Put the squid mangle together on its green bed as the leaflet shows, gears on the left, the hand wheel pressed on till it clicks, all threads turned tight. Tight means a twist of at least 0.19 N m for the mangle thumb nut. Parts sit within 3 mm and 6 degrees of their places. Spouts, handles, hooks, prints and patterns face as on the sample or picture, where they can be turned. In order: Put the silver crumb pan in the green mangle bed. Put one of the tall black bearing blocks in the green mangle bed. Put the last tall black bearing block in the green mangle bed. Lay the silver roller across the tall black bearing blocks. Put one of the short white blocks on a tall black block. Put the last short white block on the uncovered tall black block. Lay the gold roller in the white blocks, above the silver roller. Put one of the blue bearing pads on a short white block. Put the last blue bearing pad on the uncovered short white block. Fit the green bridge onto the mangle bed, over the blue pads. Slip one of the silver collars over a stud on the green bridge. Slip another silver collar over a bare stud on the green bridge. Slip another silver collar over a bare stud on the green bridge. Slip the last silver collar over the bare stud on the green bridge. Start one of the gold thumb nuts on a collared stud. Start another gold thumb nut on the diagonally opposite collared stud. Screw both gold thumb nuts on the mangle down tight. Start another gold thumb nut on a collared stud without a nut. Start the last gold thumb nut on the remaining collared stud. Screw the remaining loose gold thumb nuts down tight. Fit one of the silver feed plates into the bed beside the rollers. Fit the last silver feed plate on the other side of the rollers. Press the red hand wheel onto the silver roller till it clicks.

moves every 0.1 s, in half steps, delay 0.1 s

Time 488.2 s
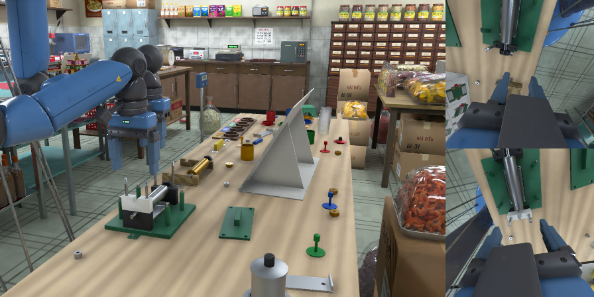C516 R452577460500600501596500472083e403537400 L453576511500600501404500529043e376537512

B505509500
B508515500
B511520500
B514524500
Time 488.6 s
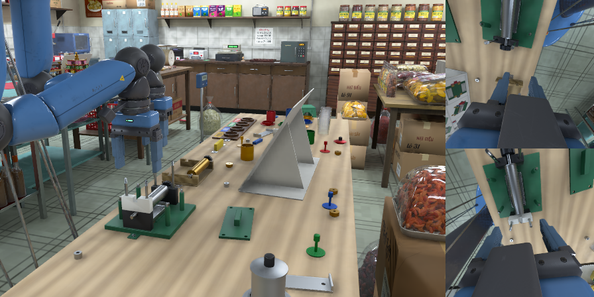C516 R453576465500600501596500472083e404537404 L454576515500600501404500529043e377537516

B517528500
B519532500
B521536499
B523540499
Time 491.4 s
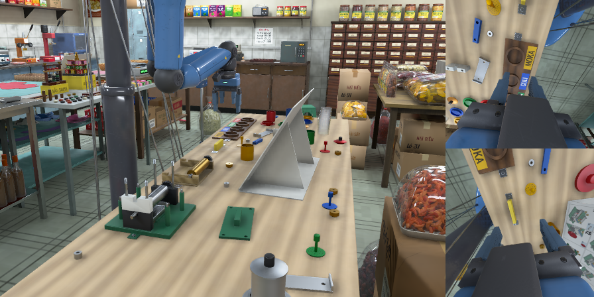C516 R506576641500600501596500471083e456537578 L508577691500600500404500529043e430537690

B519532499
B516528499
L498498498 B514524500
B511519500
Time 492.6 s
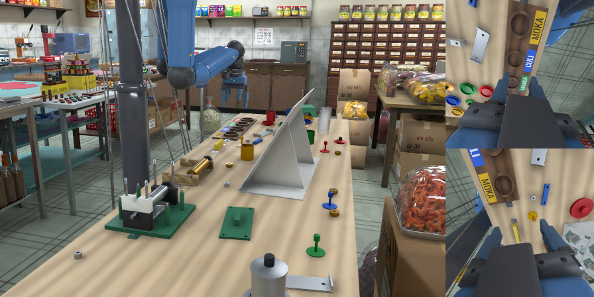C516 R514577662500600501596500471083e464537603 L515576712500600501404500530043e437537714

R577526541500498500500
R587530545
R587530543
R585530540
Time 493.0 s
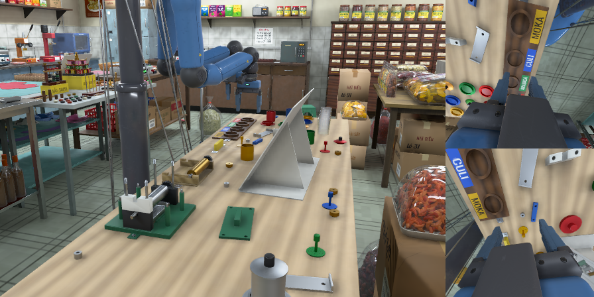C516 R529582670499600500596501471080e474538614 L515576712500600501404500530043e437537714

R585530540500498498500
R585530542
R585528544
R581526542
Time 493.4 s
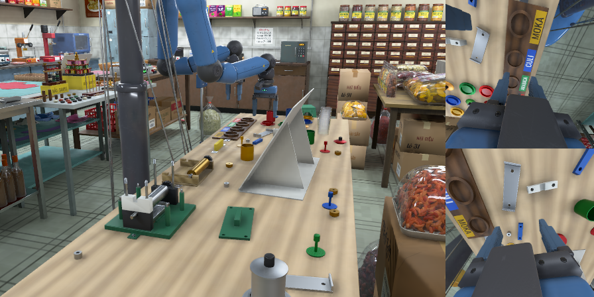C516 R550590680500600500596501472080e489534626 L515576712500600501404500530043e437537714

R575526539
R560522531500498498500
R545514523
R530510514
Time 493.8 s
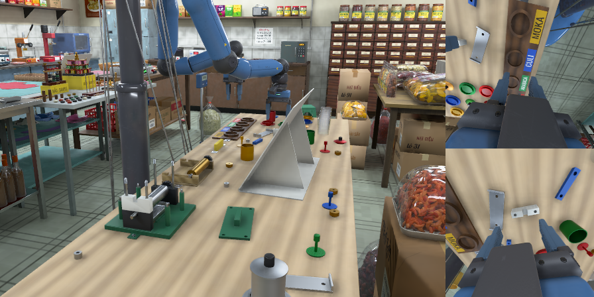C516 R565595688500600500596500473080e503527637 L515576712500600501404500530043e437537714

R519506509
R507502505
hold
hold
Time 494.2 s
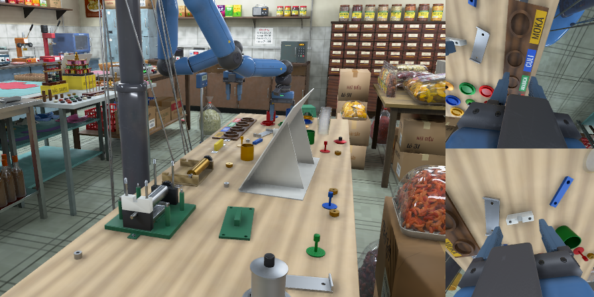C516 R569596690500600500596500473080e508523640 L515576712500600501404500530043e437537714

hold
R500516500
R500532500
R502546500
R502552500
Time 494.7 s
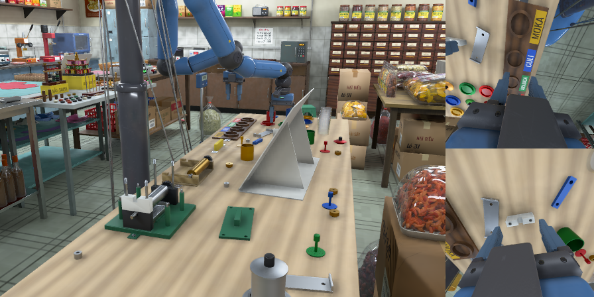C516 R569600690500600500596500473080e509523641 L515576712500600501404500530043e437537714

R500546500
R500532500
R500516500500500500500
hold
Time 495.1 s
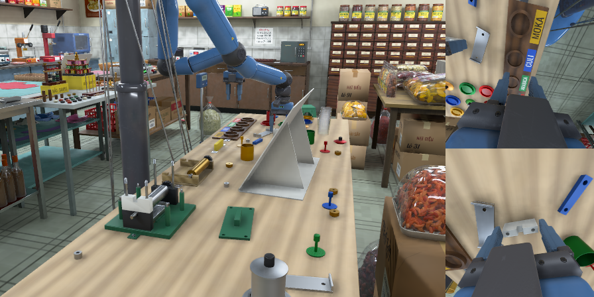C516 R569609690500600500596500473080e512520643 L515576712500600501404500530043e437537714

hold
hold
hold
R500498500500500500460
R500500500500500500460
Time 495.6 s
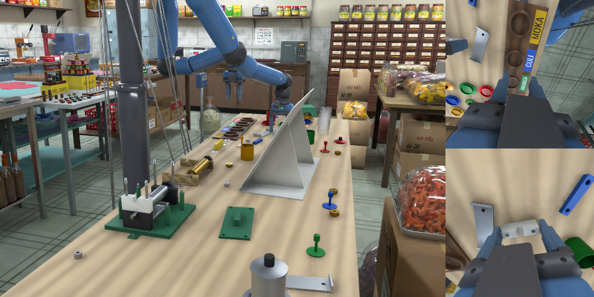C516 R569610690500600500596500473080e512519644 L515576712500600501404500530043e437537714

R500500500500500500460
R500498500500500500460
R500498500500500500490
R500500500500500500490
R500500500500500500490
hold
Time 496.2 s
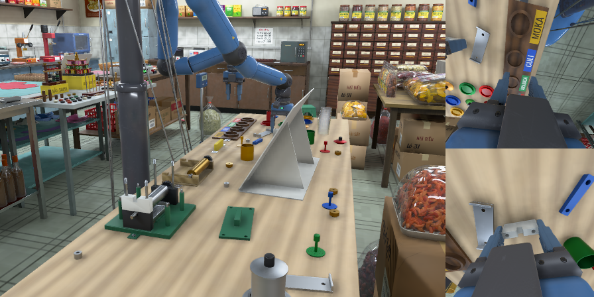C516 R569611690500600500596500473071e513519644 L515576712500600501404500530043e437537714

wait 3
R500482500
R499464496
R489450480
R473444460
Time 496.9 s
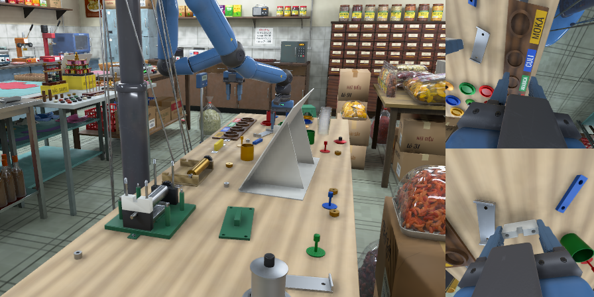C516 R569605689500600500596500473071e511521642 L515576712500600501404500530043e437537714

R462444440
R454448429
R450452424
R450454422
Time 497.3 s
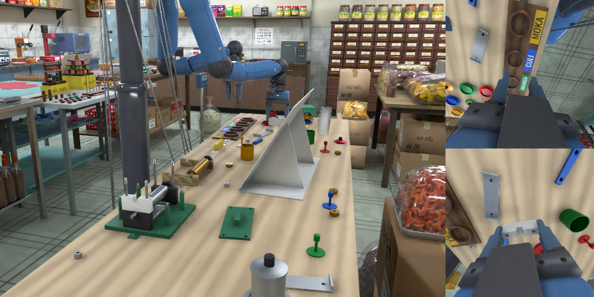C516 R562595678500600501596500473071e498531630 L515576712500600501404500530043e437537714

R452454423
R452454424
R452454424
R454456427
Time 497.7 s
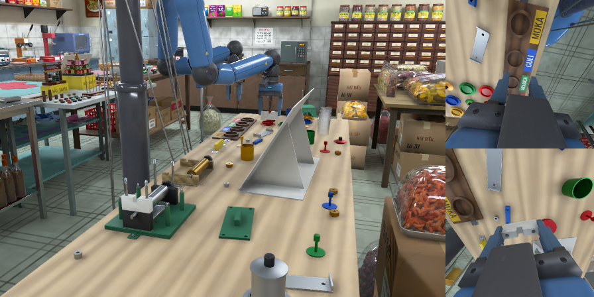C516 R550583660500600501596500473071e485536619 L515576712500600501404500530043e437537714

R464466442
R477478462
R488490482
hold
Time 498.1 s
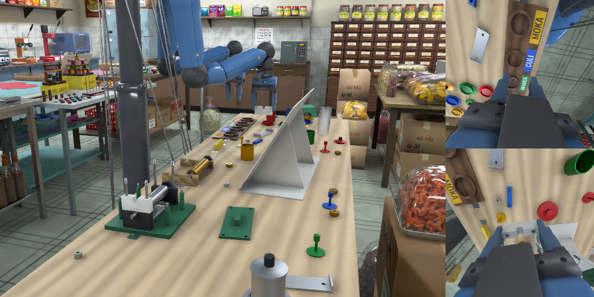C516 R544577649500600501596500473071e476538612 L515576712500600501404500530043e437537714

R500500500
hold
hold
B500500494
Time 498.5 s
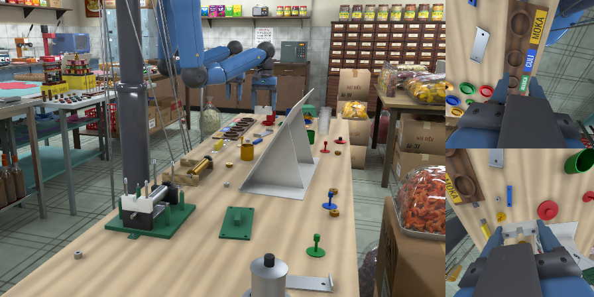C516 R543576649500600500596500473071e475538612 L515576712500600501404500530043e437537714

B500500484
B500500472
B500500461
B499500450
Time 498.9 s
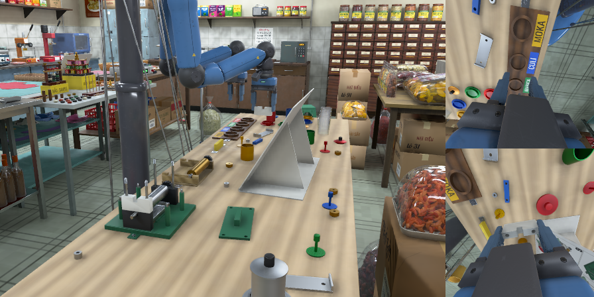C516 R543576644500600500595500469071e473538610 L517576709500600501406500534043e440537714

B499500442
B499500435
B499500430
B499500426
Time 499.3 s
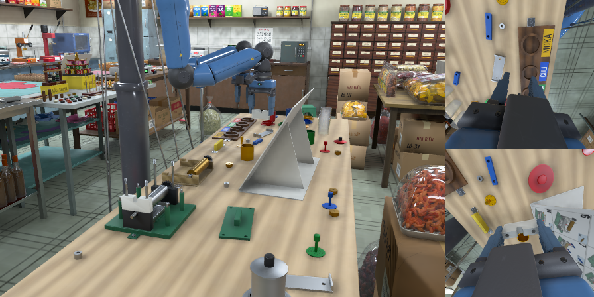C516 R538576623500600500587500451071e464538605 L526576692500600501415500552043e449537713

B499500423
B499500423
B499500424
B499500428
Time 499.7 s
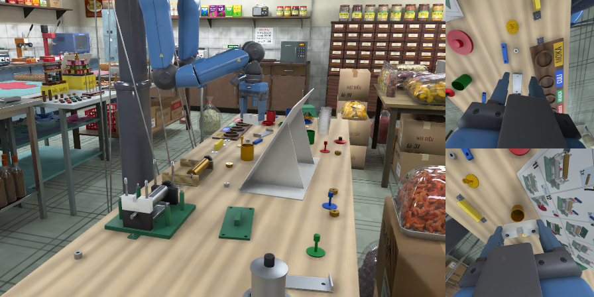C516 R527576601500600500573500432071e451538600 L531576670500600501429500570043e462537709

B500499433
B500499440
B499500448
B499500457
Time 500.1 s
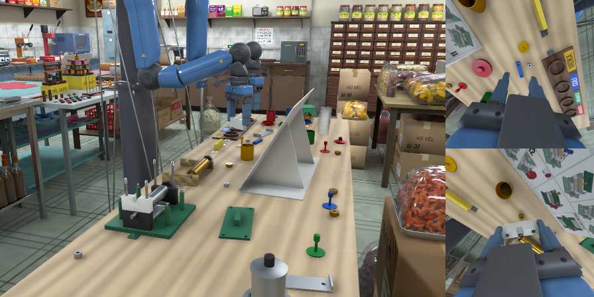C516 R514576584500600500558500419071e439538598 L531576651500600501444500583043e472537702

B500500467
B500500479
B500500491
hold
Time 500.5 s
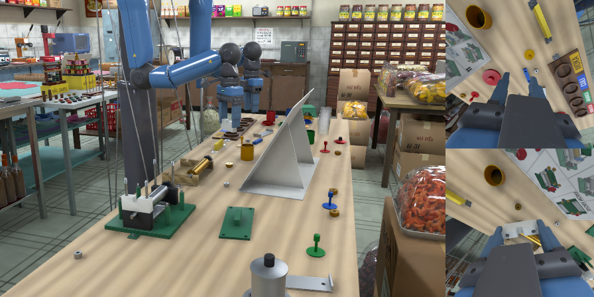C516 R507576578500600500551500414071e433538598 L530576643501600501451500587043e476537698

hold
R491498484500496500500 L513504511500490500537
R479498464500490500500 L527508520500480500500
R464496437500484500500 L537512528500472500500
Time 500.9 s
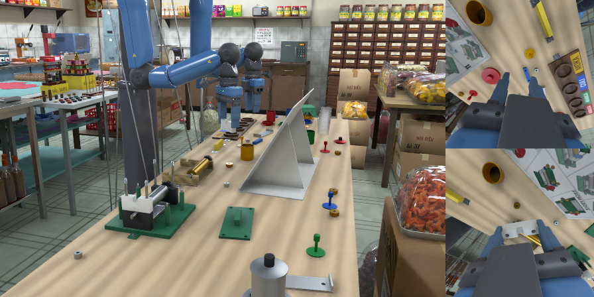C516 R506576576500600500552500415071e432538598 L531577644500600500449500586043e476537698

R455496417500478500500 L544514530500466500500
R451496407498476501500 L548516532500464500500
R449496406497476500500 L549516534500464500500
R449494406497476500500 L547516535502464499500
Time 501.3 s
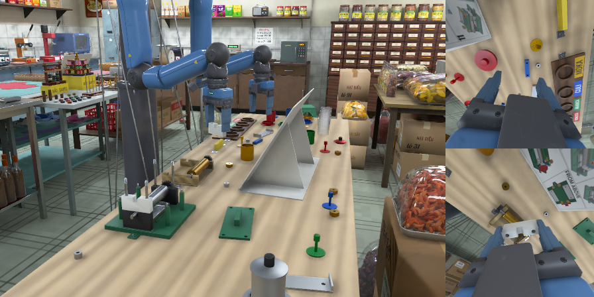C516 R496576557500600501566501425071e430538598 L542580651500600500428500569080e477538696

R449494406498474501500 L546516533500464497500
R449496406498474501500 L546516533500464497500
R449496406498476501500 L547516535500466500500
R451494405498476501500 L547514535500466500500
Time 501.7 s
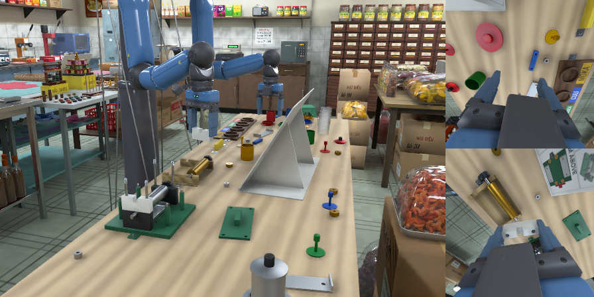C516 R485575537501600501579500439071e432537594 L552584659500600500412500547080e480538693

R449494406498474501500 L546514533500464500500
R448496404498474501500 L546516533502464499500
R449496406498476501500 L547516535502464499500
R452496409498478501500 L546516533500466500500
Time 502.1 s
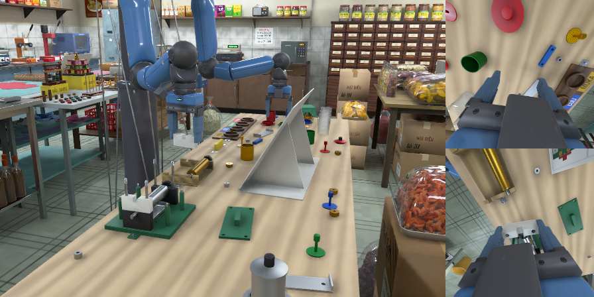C516 R475574519500600501588500453071e435536585 L561587666500600500403500524080e486538691

R455498417497478500500 L546514533500466500500
R463502431497482500500 L547514535502464499500
R471504447498486501500 L547516535502464499500
R481504464498490501500 L546516536500464500500
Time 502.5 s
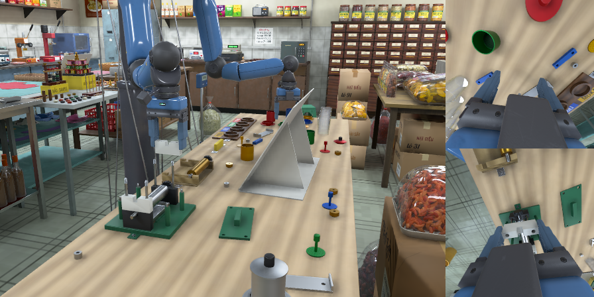C516 R465574500500600500595500468071e437533574 L573591674500600500400500494080e494537690

R490502480500494500500 L547516535500464500500
R496500491 L547516535500466497500
L546514533500466497500
L546514533500464500500
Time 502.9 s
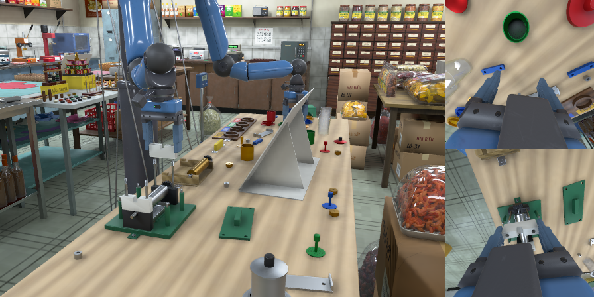C516 R463575496500600500596500472071e437532570 L582595681500600500404500471080e503535690

L546514533500464500500
L543514533500466500500
L541514530500470500500
L535510524502476499500
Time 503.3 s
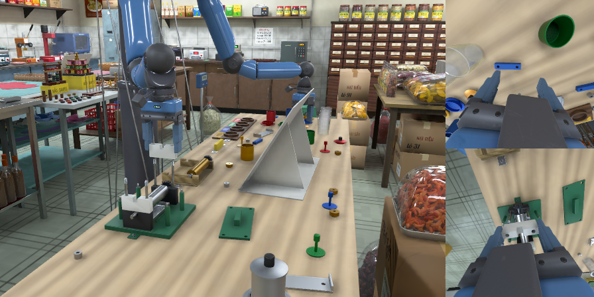C516 R463575496500600500596500472071e437532570 L593598689500600500417500444080e513532692

L527508520502480499500
L518504514500486500500
L509502509500492500500
hold
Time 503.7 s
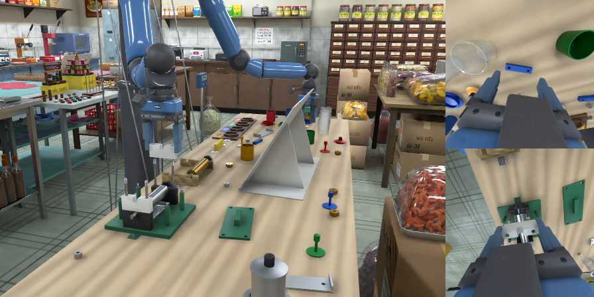C516 R463575496500600500596500472071e437532570 L599600693499600500426500433080e520529693

hold
hold
L500500500
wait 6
R498502504 L500512500
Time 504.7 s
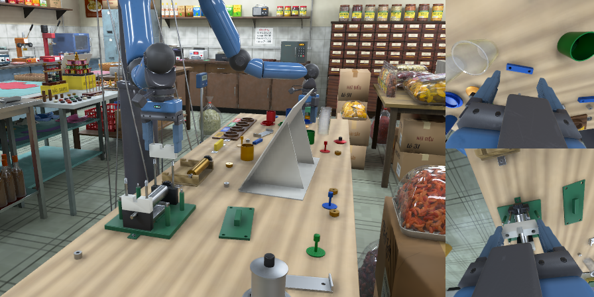C516 R463575496500600500596500472071e437532570 L599600693500600500426500433080e520529693

R497506507 L500528500
R497510507 L500546500499498498500
R500514503 L500556500
R500518500 L499548498
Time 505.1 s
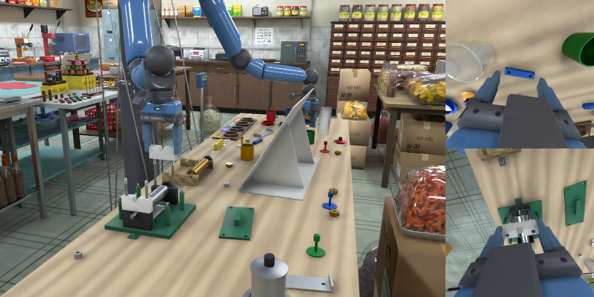C516 R462577497500600500596500472071e436532571 L599608693500600500426500432080e521528693

R500520500 L502530499
R500516500 L500514500
R500512500
hold
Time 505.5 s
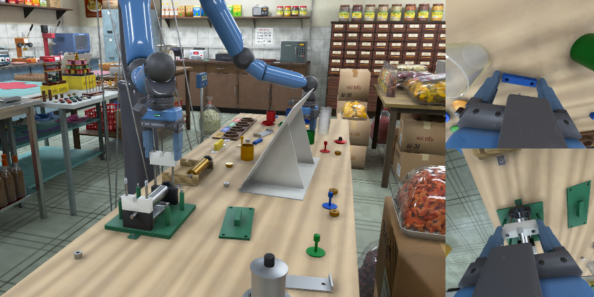C516 R462581497500600500596500472071e436533572 L599614693500600500427500432080e524527693

R498502501
hold
L500500500
hold
hold
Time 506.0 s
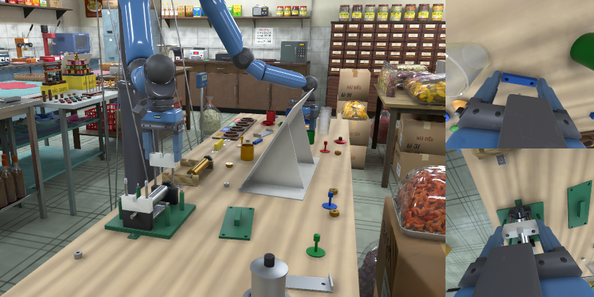C516 R462581497500600500596500472071e436533572 L599614693500600500427500432080e524527693

hold
L502500499
hold
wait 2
R500514500 L500500500500500500460
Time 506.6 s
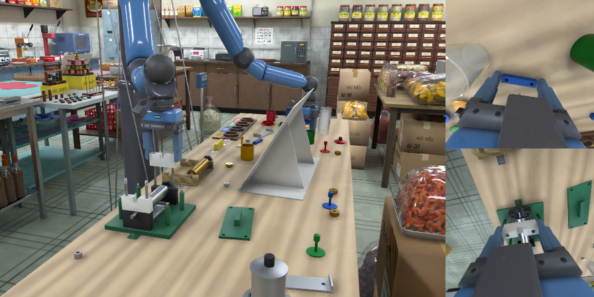C516 R462581497500600500596500472071e436533572 L599614692500600500427500432080e524527693

R500532500 L500500500500500500460
R500552500 L500498500500500500460
R500564500
R498552501 L498500501500500500490
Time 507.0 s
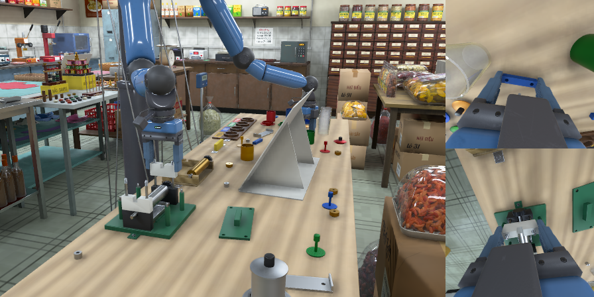C516 R462590497500600501596500472071e436533572 L599614692500600500426500432071e524527693

R498532501 L498500501500500500490
R500514500 L500500500500500500490
R500504500
hold
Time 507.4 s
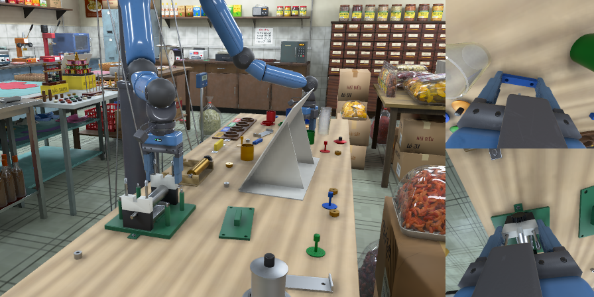C516 R462596497500600500596500472071e436533572 L599614692500600500426500432071e524527693

hold
hold
hold
R500500500500500500512
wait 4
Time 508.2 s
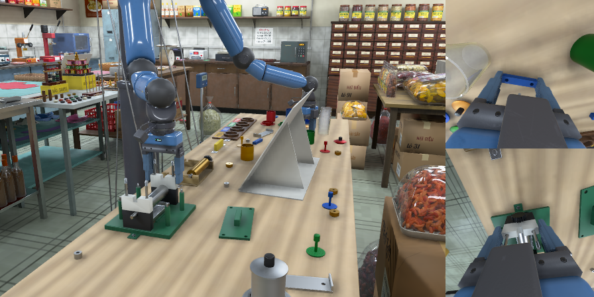C516 R462596497500600500596500472083e436533572 L599614692500600500426500432071e524527693

hold
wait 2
R500482500 L498484501
R500460500 L498468501
R498434501 L500462500
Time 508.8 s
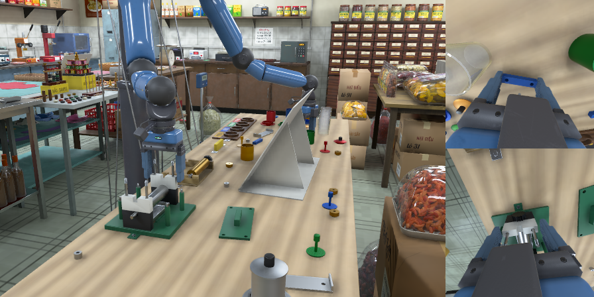C516 R462594497500600500596500472083e436533572 L599612692500600500426500432071e523527693

R500418507 L500466500
R511432536 L500478500
R523460570
R530488589
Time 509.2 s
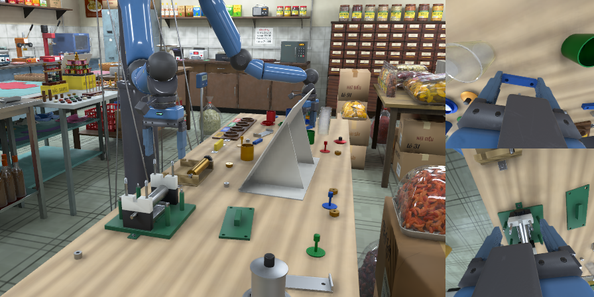C516 R464579502500600500596500472083e436533574 L599606692500600500426500432071e521529693

R531508594
R531516594
R531516594
R531518594
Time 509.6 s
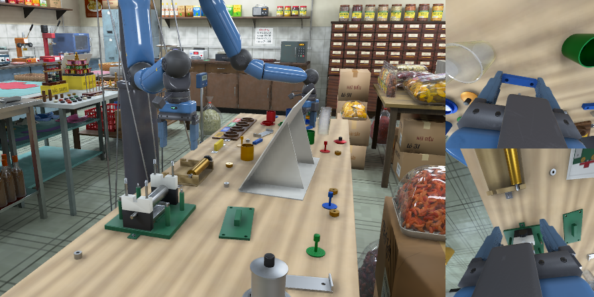C516 R471580522500600500596500472083e432537589 L599606693500600500426500432071e521529693

R531518591
R529516588
R526514580
R522510565
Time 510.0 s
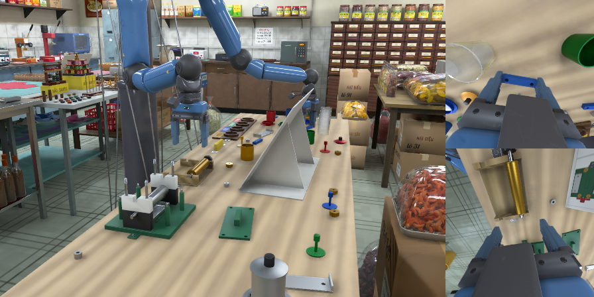C516 R477584542500600500596500472083e426538601 L599606692500600500426500432071e521529693

R516508550
R511506532
R507504520
R504502509
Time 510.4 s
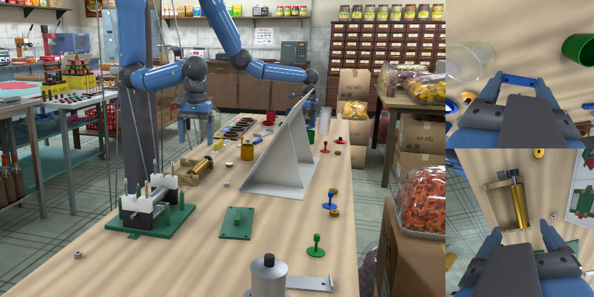C516 R480586552500600500596500472083e422538604 L599606692500600500426500432071e521529693

hold
R500500500500500500500
hold
R500502500500500500463
R500518500
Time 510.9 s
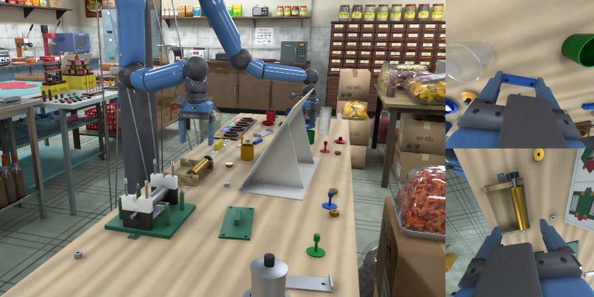C516 R481586553500600500596500472083e421537605 L599606692500600500426500432071e521529693

R500540500
R500562500
R502576499
R500570500
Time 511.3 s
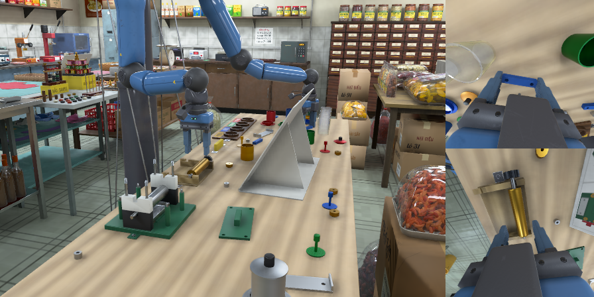C516 R481596553500600500596500472047e421537605 L599606692500600500426500432071e521529693

R500554500
R500542500
R500532500
R500518500
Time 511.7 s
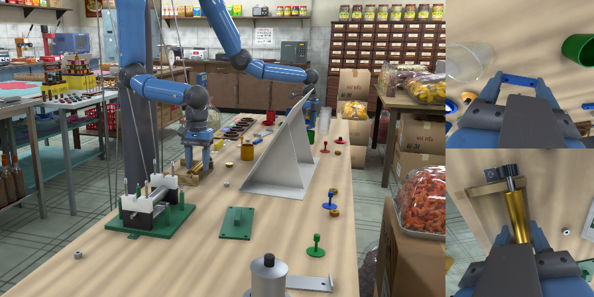C516 R481608553500600500596500472046e421538604 L599606692500600500426500432071e521529693

hold
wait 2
R500500500500500500460
R500500500500500500460
R500500500500500500460
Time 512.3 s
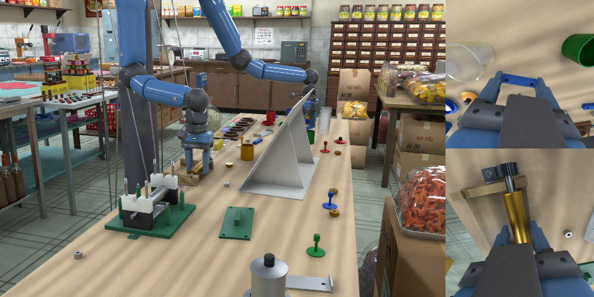C516 R481610552500600500596500472046e422538604 L599606692500600500426500432071e521529693

hold
R500498500500500500467
hold
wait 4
R500484500 L486494501
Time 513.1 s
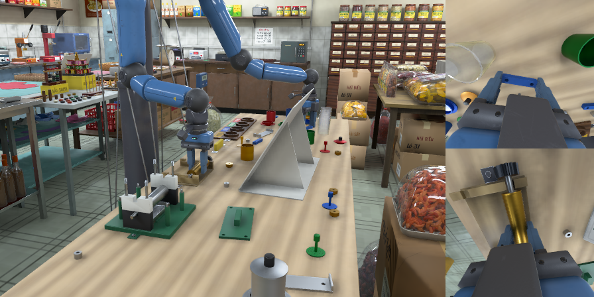C516 R481610552500600500596500472031e422538604 L599606692500600500426500432071e521529693

R500464503 L468486501
R501440509 L446478500
R506422518 L428470500
R510412527 L417466501
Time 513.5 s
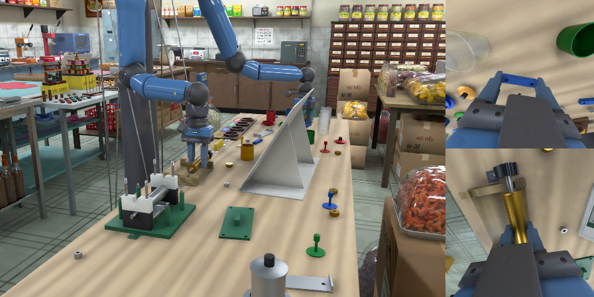C516 R481603553500600500596500472031e421537605 L593603692501600500426500432071e513532693

R516412536 L414466500
R518412539 L416468499
R517416537 L420472498
R513436528 L440478499
